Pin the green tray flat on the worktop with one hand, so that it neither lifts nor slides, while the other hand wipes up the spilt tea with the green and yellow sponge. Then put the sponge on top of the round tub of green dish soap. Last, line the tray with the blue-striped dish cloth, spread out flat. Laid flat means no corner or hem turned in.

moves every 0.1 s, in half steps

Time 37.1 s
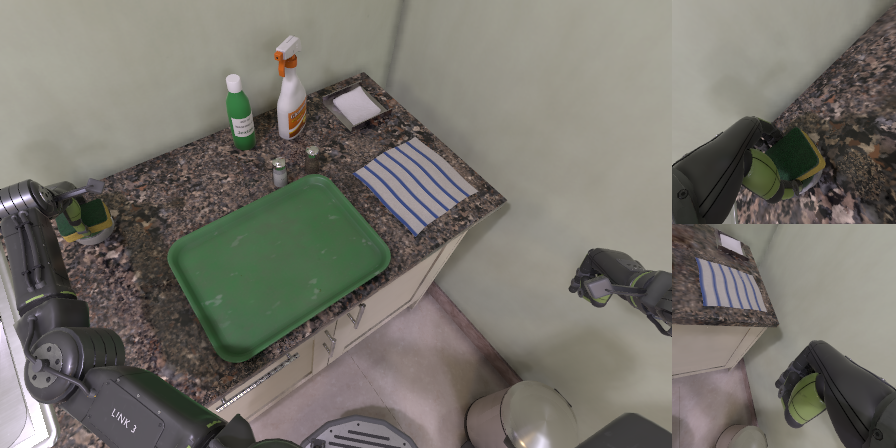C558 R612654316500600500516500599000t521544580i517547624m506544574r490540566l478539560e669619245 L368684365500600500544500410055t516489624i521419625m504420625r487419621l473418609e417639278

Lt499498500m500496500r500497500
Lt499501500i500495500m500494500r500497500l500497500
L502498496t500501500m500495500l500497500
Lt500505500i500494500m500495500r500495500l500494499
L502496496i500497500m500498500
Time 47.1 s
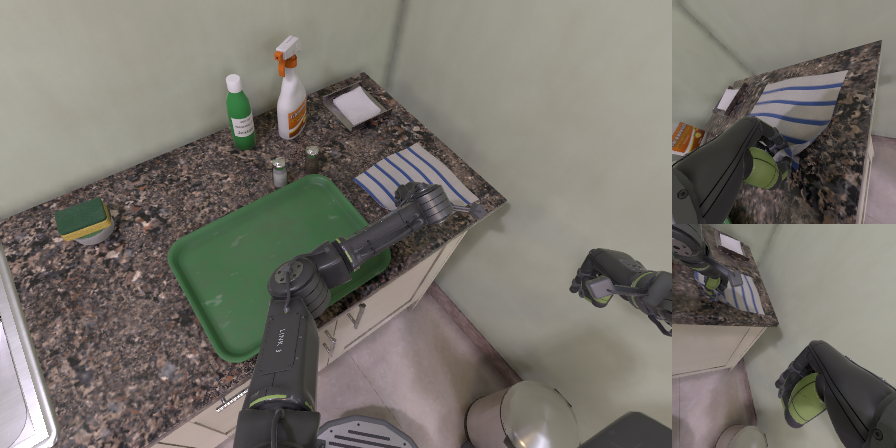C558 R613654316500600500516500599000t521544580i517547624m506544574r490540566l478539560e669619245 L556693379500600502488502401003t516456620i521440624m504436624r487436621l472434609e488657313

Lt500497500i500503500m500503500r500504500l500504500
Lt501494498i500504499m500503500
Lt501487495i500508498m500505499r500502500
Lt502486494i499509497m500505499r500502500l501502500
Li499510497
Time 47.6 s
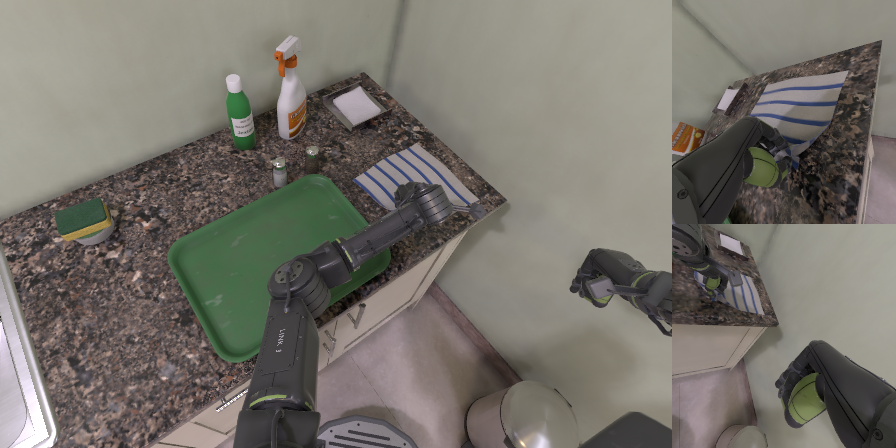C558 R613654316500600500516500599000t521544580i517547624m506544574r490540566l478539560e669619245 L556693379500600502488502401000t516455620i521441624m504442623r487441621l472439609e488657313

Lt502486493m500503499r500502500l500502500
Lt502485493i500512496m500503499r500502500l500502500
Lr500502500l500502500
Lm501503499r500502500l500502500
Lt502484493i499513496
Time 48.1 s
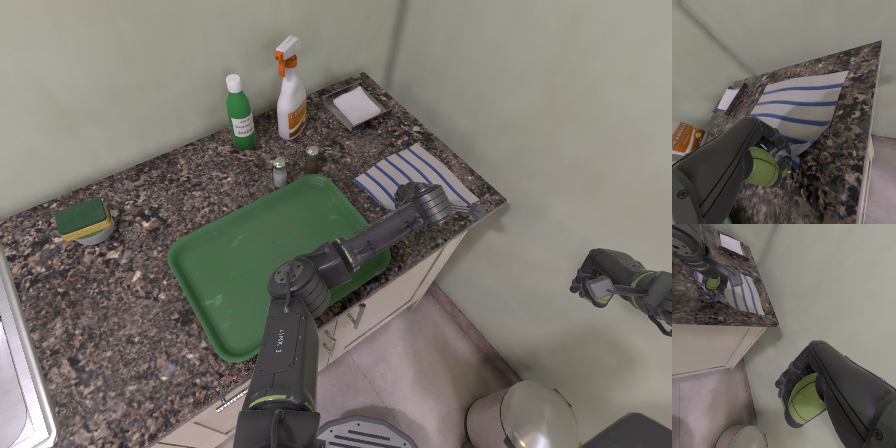C558 R613654316500600500516500599000t521544580i517547624m506544574r490540566l478539560e669619245 L556692379500600502488502401000t516454620i522441624m504444623r487444622l472442609e488657313

hold
L498498498m500504499r500501500l500501500
L498486498t502483492i499514495
L498470500m500505499r500502500l500501500
L498458500i499515495l500501500e499474510
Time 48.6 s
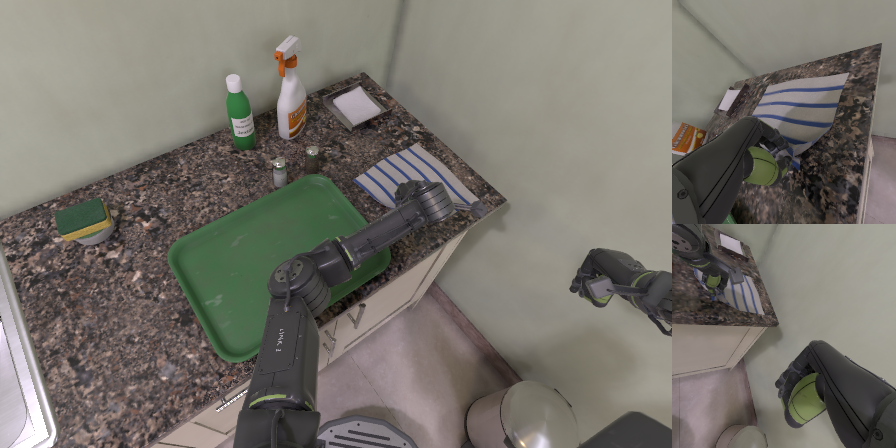C558 R613655316500600500516500599000t521544580i517547624m506544574r490540566l478539560e669619245 L556690380500600502488502401000t516454621i522441625m504444624r487445622l472443609e488656314

L498456498t502482491l500501500
L498460498m500505498l500501500
L498464498i498515494r500501500l500501500
L498478498t502481491
L498490498
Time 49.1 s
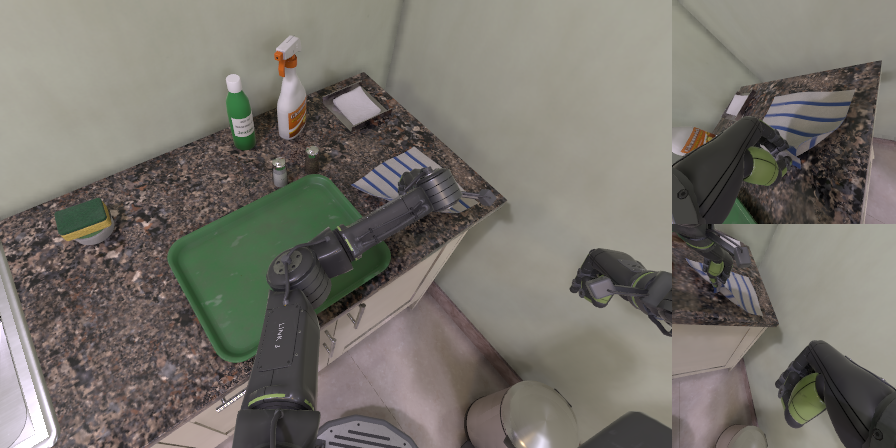C558 R613654316500600500516500599000t521544580i517547624m506544574r490540566l478539560e669619245 L556681379500600502488502401000t516454621i521441625m504445624r487447622l472445609e488651315

Ll500501500
hold
hold
L485498489500508500500r500501500
L471496478500516500500
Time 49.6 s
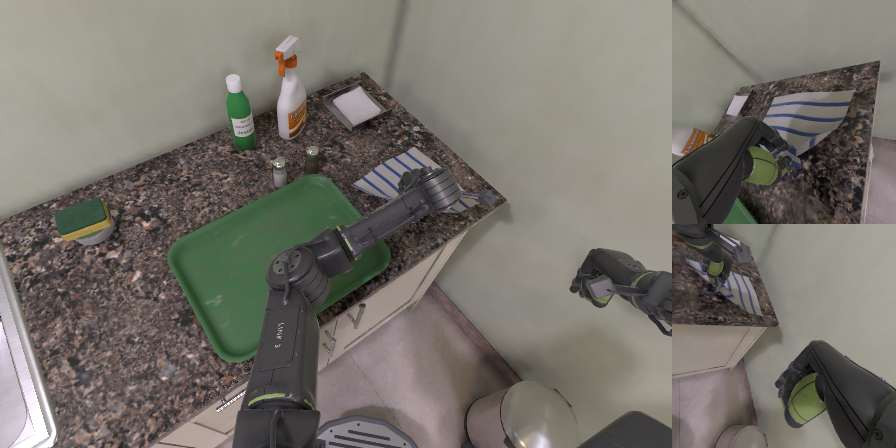C558 R613655316500600500516500599000t521544580i517547624m506544574r490540566l478539560e669619245 L556681379500600502486502401000t515454621i521441625m504445624r487447622l472446609e486651315

L456496467500522498500
L448496461500526498500
L445496456500526500500
L445496454500526500500
L447496455498524500500
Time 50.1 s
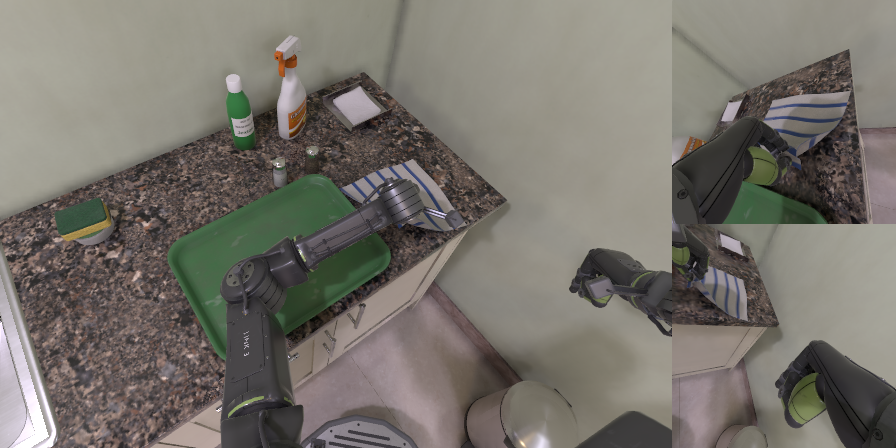C558 R612654316500600500516500599000t521544580i517547624m506544574r490540566l478539560e669619245 L542680369501600503464503407000t515454621i520441625m504445624r487448622l472446609e467655312

L447498455498522500500
L447496455498520500500
L447496453500518500500
L447498453500516500500e434494468
L447500453498514500500
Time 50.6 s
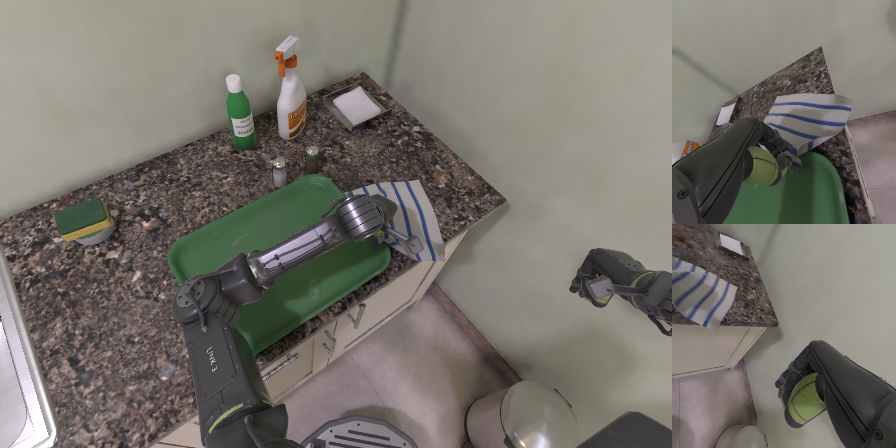C558 R613654316500600500516500599000t521544580i517547624m506544574r490540566l478539560e669619245 L528680356501600503448503415000t516454621i520441625m504445624r487448622l472446609e448656304

L449502453498514500500m501505498
L449504453500512500500
L449504453500512500500
L447502453498510500500
L447504453498510500500
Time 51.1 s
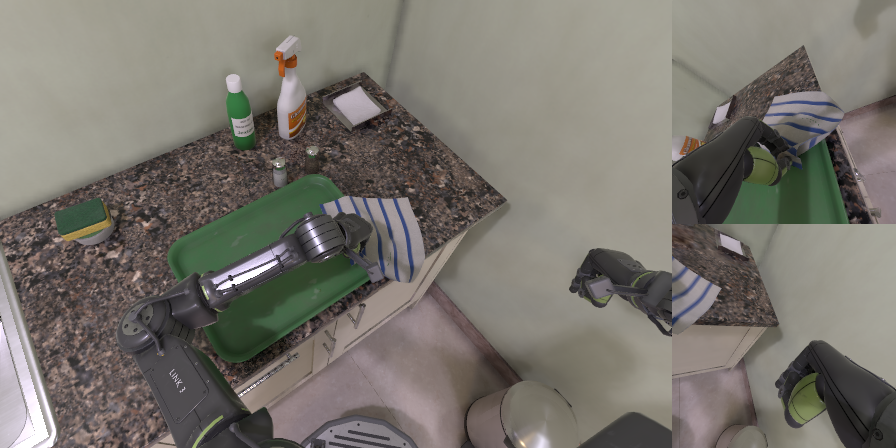C558 R612654316500600500516500599000t521544580i517547624m506544574r490540566l478539560e669619245 L515681344501600502438502421000t516454622i520441625m505445624r487448622l472446609e432654292

L449504455500510500500
L449504455500510500500
L447504453498508500500
L447502455498508500500
L447502457500510500500
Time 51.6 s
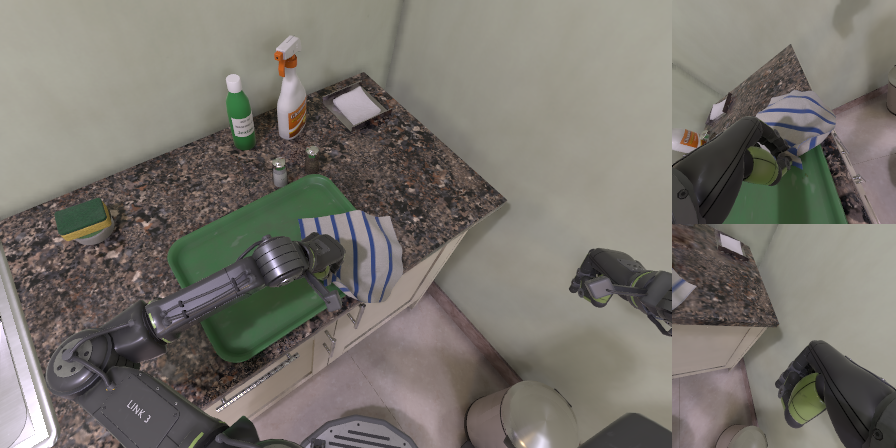C558 R612654316500600500516500599000t521544580i517547624m506544574r490540566l478539560e669619245 L500683332501600502432502427000t516454622i520441625m505445624r487448622l472446609e417646276

L445502458500510500500
L442502460498510500500
L440502464498512500500
L438502468500516502500
L435502478500520502500
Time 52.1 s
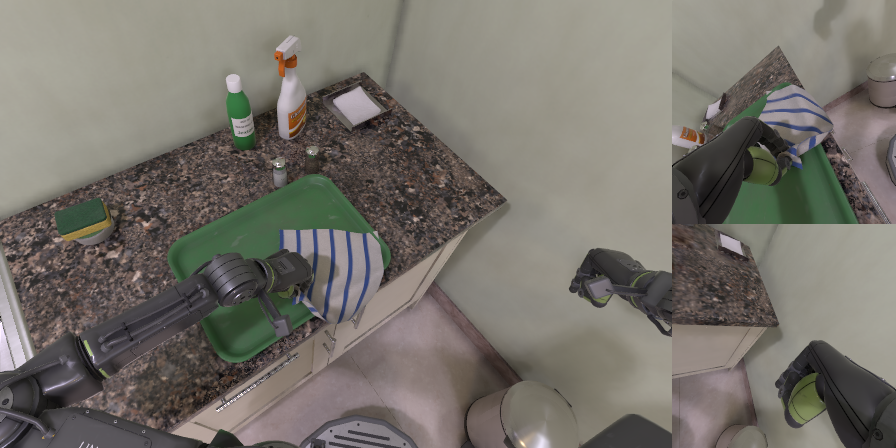C558 R612654316500600500516500599000t521544580i517547624m506544574r490540566l478539560e669619245 L485684322501600501424502435000t516454622i520441625m505445624r487448622l472446609e408628259

L435502488498524500500
L434504504498530500500
L441504518498534502500i500516494
L456502525500532500500
L472500526500528500500
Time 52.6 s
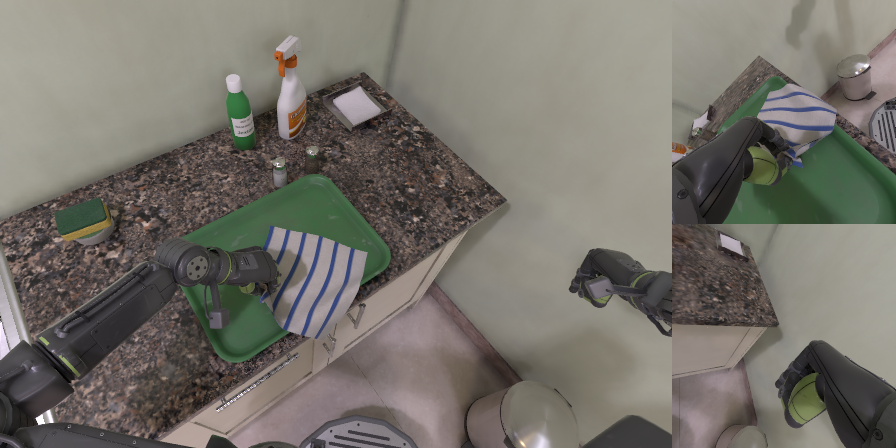C558 R612654316500600500516500599000t521544580i517547624m506544574r490540566l478539560e669619245 L469685325501600500410501456000t517454622i522441625m505445624r487448622l472446609e407623254

L478498525500524502500
L481498523500522502500
L483500523500520500500
L484502525500520500500
L486500529500522502500
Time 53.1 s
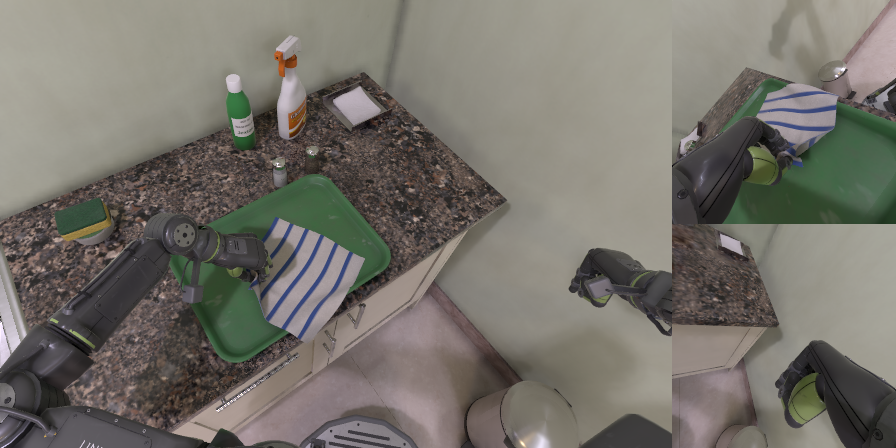C558 R612654316500600500516500599000t521544580i517547624m506544574r490540566l478539560e669619245 L463686332501600500403501476000t517454622i522441625m505445624r487448622l472446609e409631262

L486500529500522502500
L486500527500522500500
L488500527500522500500
L490502529500522500500
L488504531500522502500
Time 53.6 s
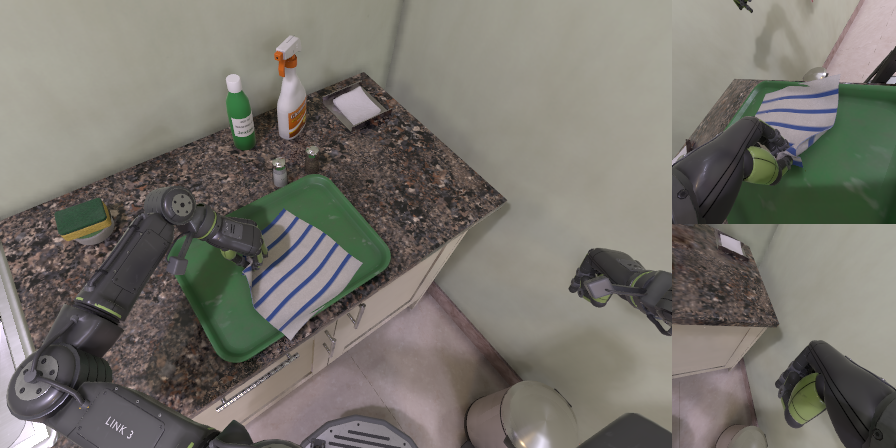C558 R612654316500600500516500599000t521544580i517547624m506544574r490540566l478539560e669619245 L460687341501600500400501497000t517454622i522441626m505445624r487448622l472446609e414641273

L486510537500526502500e534522558
L487516543500530500500
L489514539500526500500
L492512530500520500500m500506498
L497504514
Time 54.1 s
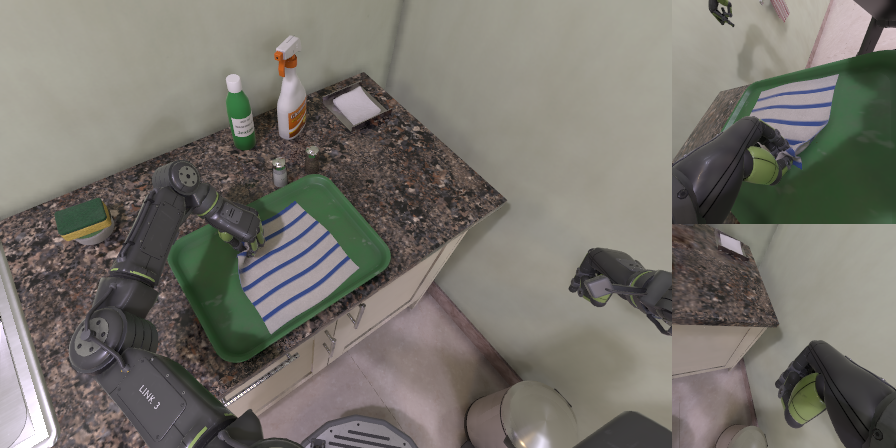C558 R612654316500600500516500599000t521544580i517547624m506544574r490540566l478539560e669619245 L456690352501600500402501520000t517454622i522441626m505445624r487448622l472446609e424646287

L500500502500504502500t501481491
Lm500505497l500501500
hold
Li498517494m500506497r500501500
Lt501481490
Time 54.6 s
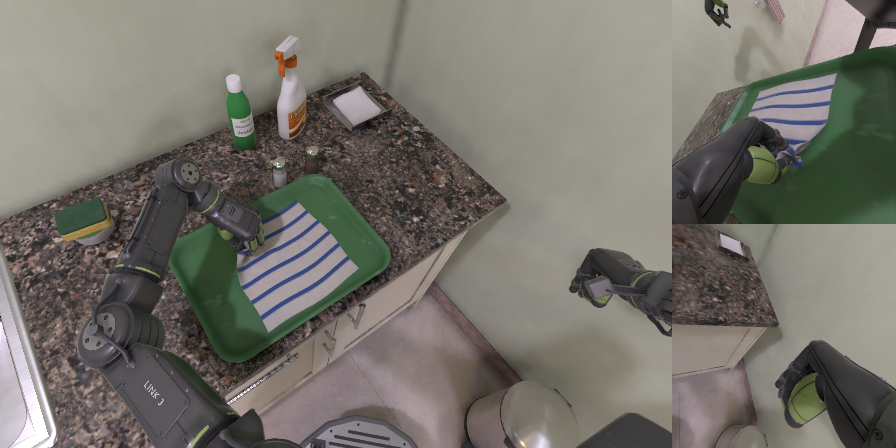C558 R612654316500600500516500599000t521544580i517547624m506544574r490540566l478539560e669619245 L456691352500600500402500521000t517453622i522441626m504446624r487448622l472447609e425646288

L502498498
L504498498t501480490i498517493
hold
hold
hold
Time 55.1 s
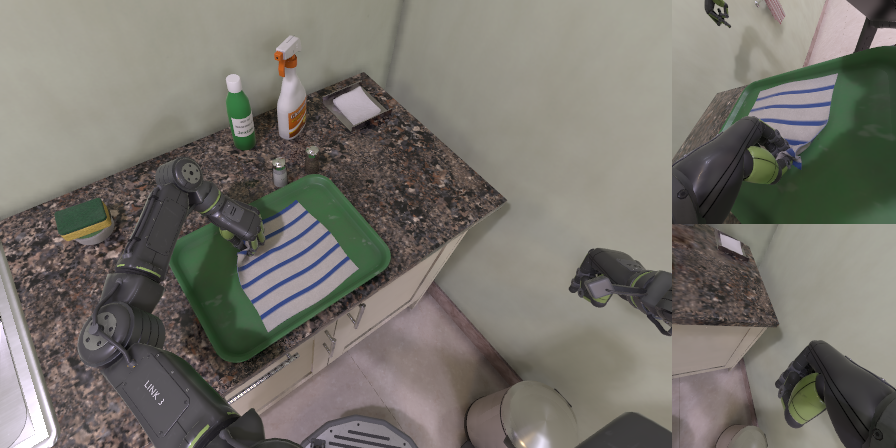C558 R612654316500600500516500599000t521544580i517547624m506544574r490540566l478539560e669619245 L457691352500600500402500521000t517454622i522441626m504446624r487449622l472447609e425646288

L498500498t501482492i498516494m501505498
L494504498t500494497i499509496m500500499r500496500l500496500
L494504498t499508502i499501499m500495501r500492500l499493500
L494500500t498514502i500498499m500493500r500490500l500492500
L492500499t498518503i499494500m500491501r500491500l500492500
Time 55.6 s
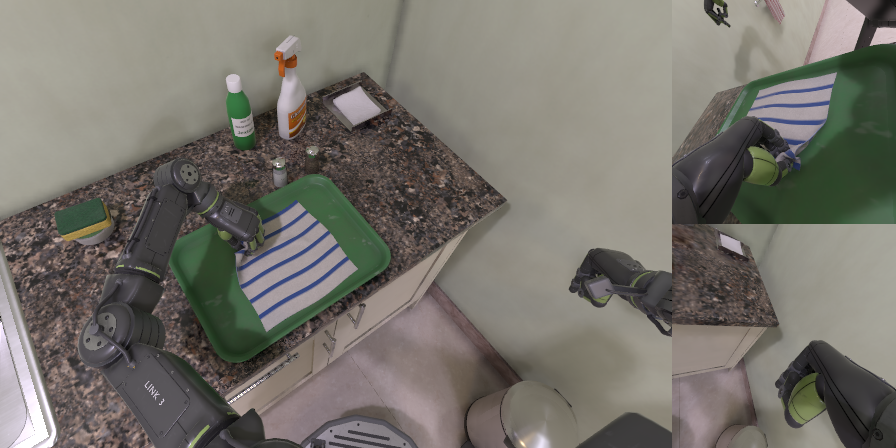C558 R612654316500600500516500599000t521544580i517547624m506544574r490540566l478539560e669619245 L455692352500600500402500521003t516460623i521441625m504442625r487442621l472440609e426647288

L492498499t499512501m500494500l501494500
L494498500t500511500i500491500m500494500r500494500l501493500
L494500500t500509500i500492500m500495500r500495500l501494500
L494500500t500510500i500491500m500495501r500494500l500493500
L494498500t501510500i500491500m500494501r500493500l500493500
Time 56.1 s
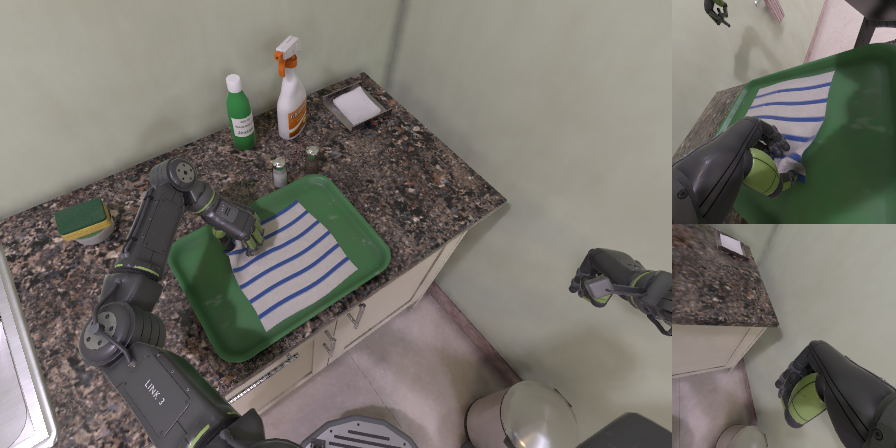C558 R612654316500600500516500599000t521544580i517547624m506544574r490540566l478539560e669619245 L453692353500600500402500521031t515477624i521429625m504432625r487432621l473430609e426646289

L494498500t501509500i500492500m500494501
L494500500i500494500m500491500r500494500l500494500
L494500500t500501500i500499500m500491500
L494498500t500501500i500499500m500489499r500494500l500494500
L494498498m500491500
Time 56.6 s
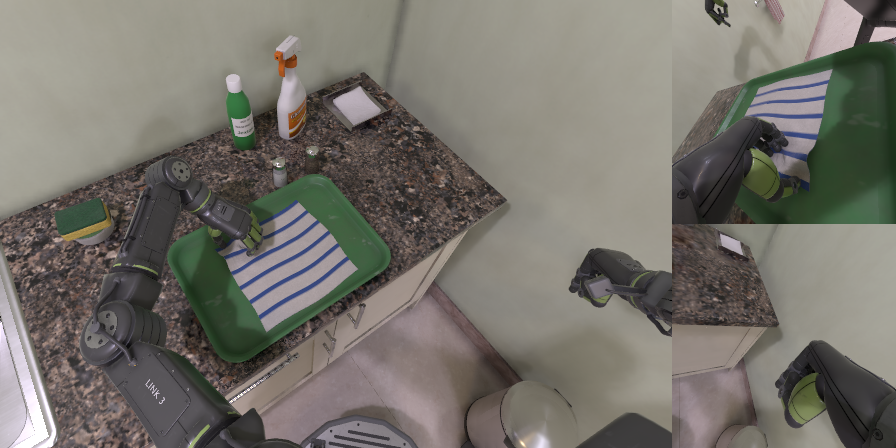C558 R612654316500600500516500599000t521544580i517547624m506544574r490540566l478539560e669619245 L451692353500600500402500521048t515485624i521422625m504421625r487423621l473421609e426646289

L494498498t500504500i500496500m500490500r500494500l500494500
L492498499m500496500
L494498500t500507500i500493500m500495500r500494500l500494500
L494498500i500496500l500497500
L494494500t500503500i500497500l500498500
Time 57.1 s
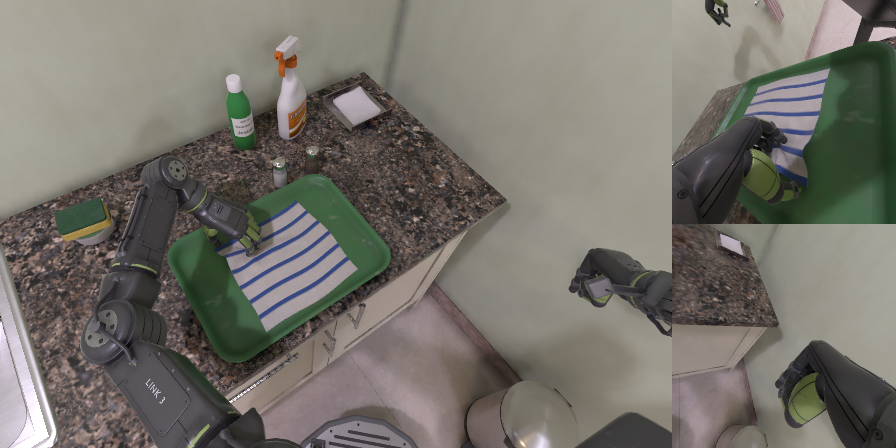C558 R612654316500600500516500599000t521544580i517547624m506544574r490540566l478539560e669619245 L449692354500600500402500521063t515491624i521415625m504412625r487415622l472412609e426646289

L496474498m500500501
L498450496i500501500m500502501
L497432486500496500500i500501500m500503500
L492424471500490500500
L481424451500484500500
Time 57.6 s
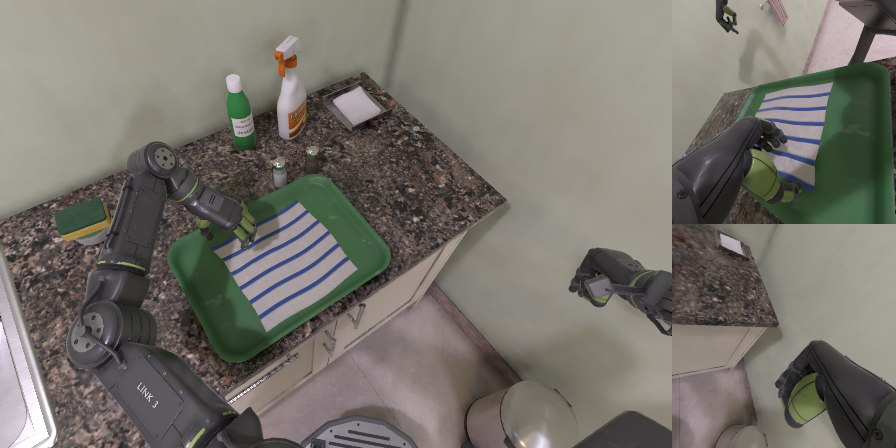C558 R612654316500600500516500599000t521544580i517547624m506544574r490540566l478539560e669619245 L448679351500600500402500518063t515492624i521415625m504414625r487414621l472412609e423642287

L474428434502480500500
L471432426502474500500
L471436424500470498500
L473446426500468498500
L474456430500466500500
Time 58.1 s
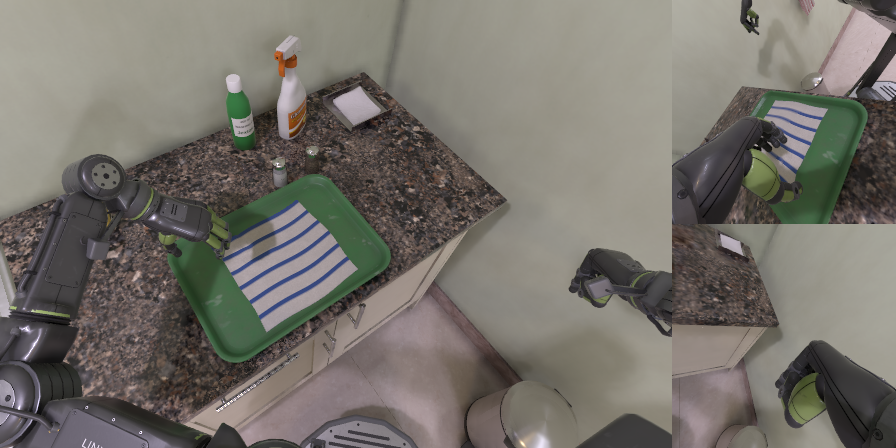C558 R612654316500600500516500599000t521544580i517547624m506544574r490540566l478539560e669619245 L440662332500600501400500494063t515492624i521415625m504414625r487414621l472412609e409629262

L476466436500464500500e480428401
L480474441500464500500e492436405
L479480445500464498500e502438410
L481484447500464500500
L481486449500466500500
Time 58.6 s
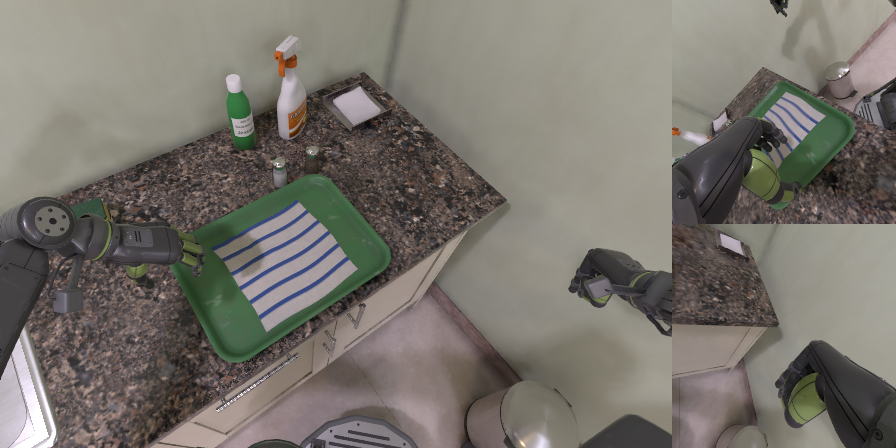C558 R612655316500600500516500599000t521544580i517547624m506544574r490540566l478539560e669619245 L434656317500600500408500461063t515492624i521415625m504414625r487414621l472412609e407611237

L483486453500468500500
L486490461500472500500
L490492471500480500500
L495494486500490500500
hold
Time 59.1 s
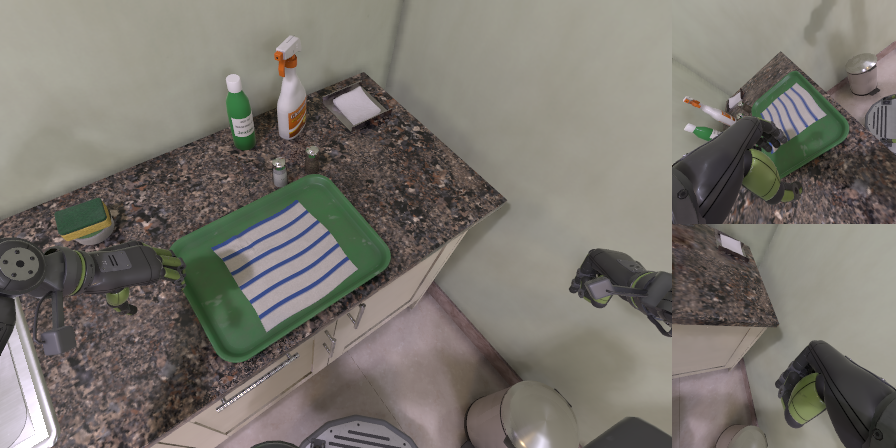C558 R612654316500600500516500599000t521544580i517547624m506544574r490540566l478539560e669619245 L430654308500600500419500442063t515492624i521415625m504414625r487414621l472412609e411604223

hold
hold
L502498498
Rt500500502i500504501
Rt499498516i498518504m500501511r500499505l500500501
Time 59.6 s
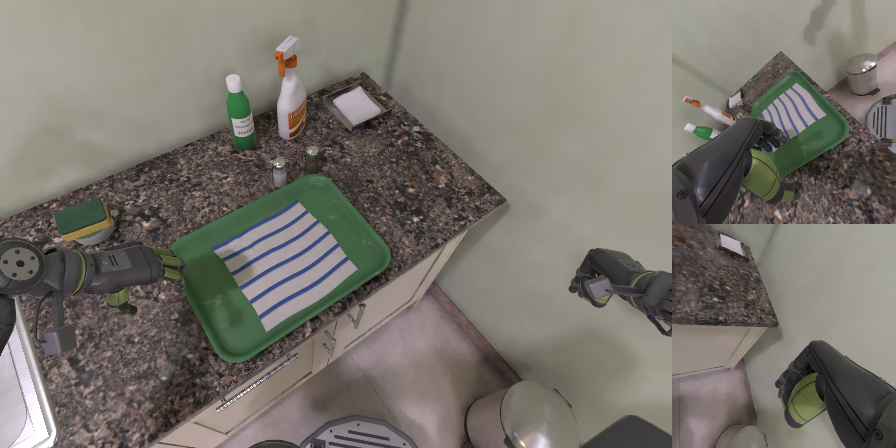C558 R612654316500600500516500599000t521544580i517547624m506544574r490540566l478539560e669619245 L430654308500600500419500442063t515492624i521415625m504414625r487414621l472412609e411604223

Rt496482537i498537504m499514534r499501525l501498514
Rt494454541i502545501m498544547r497527550l499510539
Rt495450526i502539497m498557537r497555549l495543546
Rt498461506i502528495m499547516r498563527l493565527
Rt499482498i503516496m500524502r500537506l496553504
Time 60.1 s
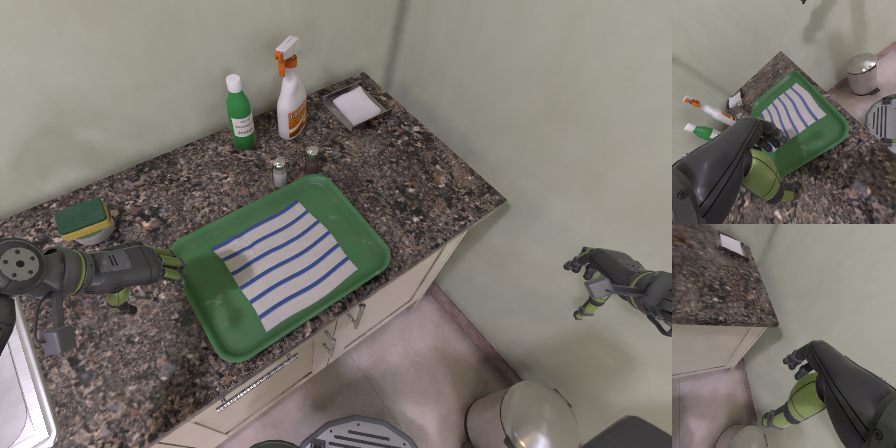C558 R612654316500600500516500599088t515495625i518599626m504597626r487588623l473577610e669619245 L430654308500600500419500442063t515492624i521415625m504414625r487414621l472412609e411604223

Rm500509499r500517498l500523495
Rr500507499l500509496
hold
hold
hold
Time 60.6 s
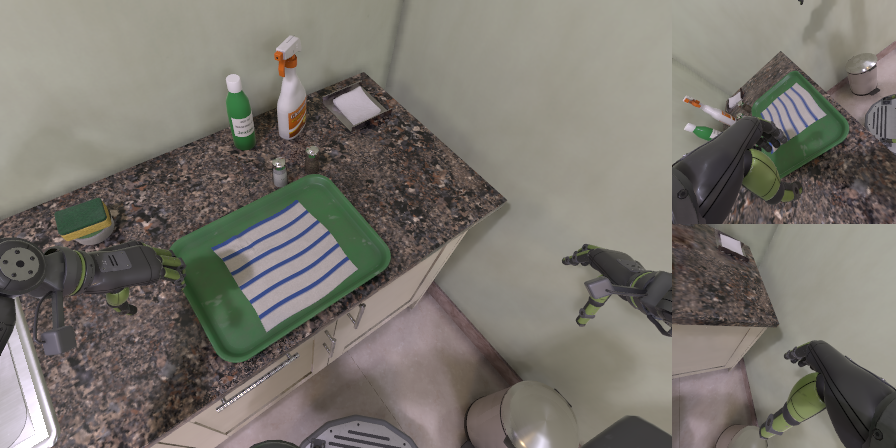C558 R612654316500600500516500599096t515488623i521604625m504606625r487607622l472602603e669619245 L430654308500600500419500442063t515492624i521415625m504414625r487414621l472412609e411604223

Rl500502499
hold
hold
hold
hold
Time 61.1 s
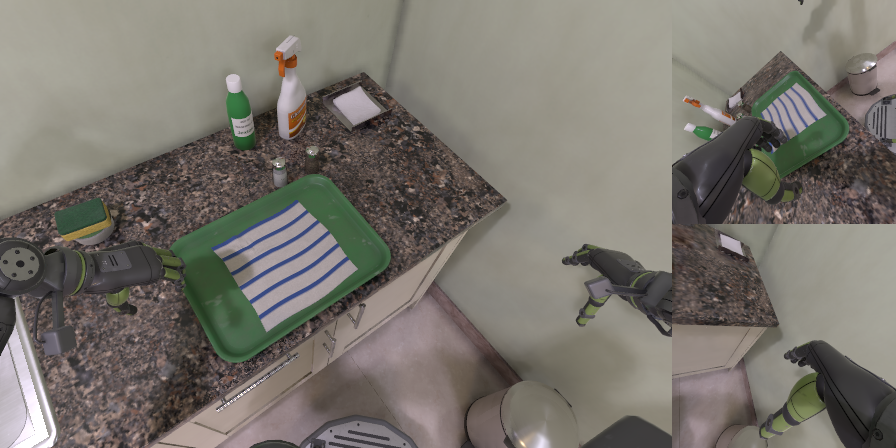C558 R612654316500600500516500599096t515488623i521604625m504606625r487607622l472604602e669619245 L430654308500600500419500442063t515492624i521415625m504414625r487414621l472412609e411604223

hold
hold
hold
hold
hold
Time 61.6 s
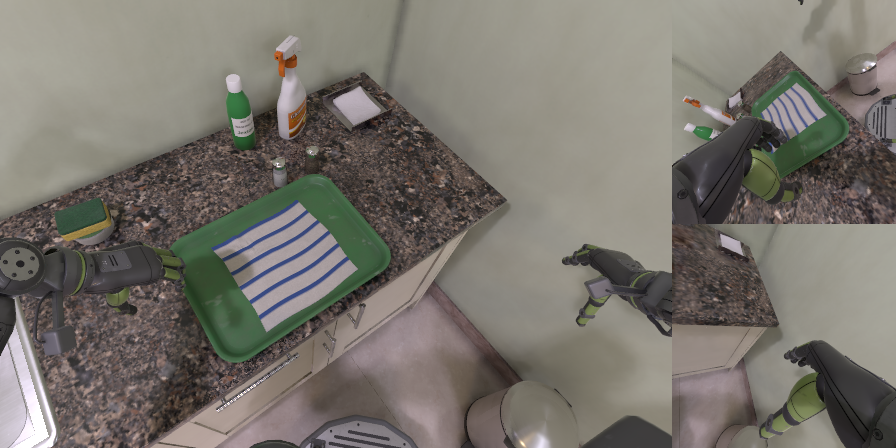C558 R612654316500600500516500599096t515488623i521604625m504606625r487607622l472604602e669619245 L430654308500600500419500442063t515492624i521415625m504414625r487414621l472412609e411604223

done
